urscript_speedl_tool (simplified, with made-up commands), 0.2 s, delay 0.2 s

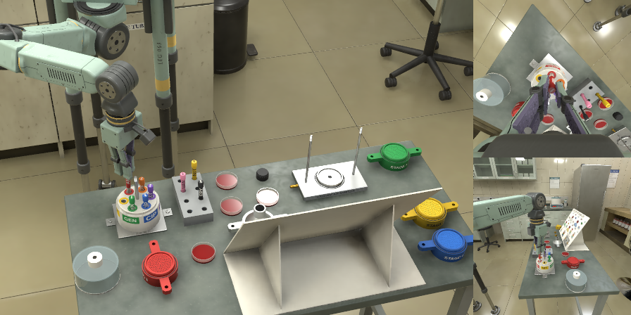R -226 1173 1253, 1 100 0, 54 0 84, 12. Camera 1317, 2 67 74, 100 -2 0

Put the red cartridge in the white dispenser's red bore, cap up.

speedl(in_tool([0.000, 0.000, 0.062, 0.00, 0.00, 0.00]), a=5)
rq_move(235)
